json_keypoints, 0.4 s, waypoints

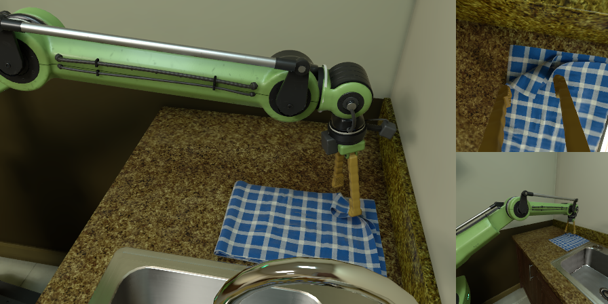R 1068 231 968, 15 8 -98, 47 -88 0, 74. Camera 1025 -463 1555, -24 77 -59, 95 30 0
{"arm": {"points": [1049.8, 220.5, 1085.7, 1045.8, 272.1, 967.7, 1089.9, 189.2, 967.3]}}

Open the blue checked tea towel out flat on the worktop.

{"arm": {"points": [1052.2, 219.6, 1063.5, 1048.9, 270.8, 945.3, 1093.0, 188.0, 945.4]}}
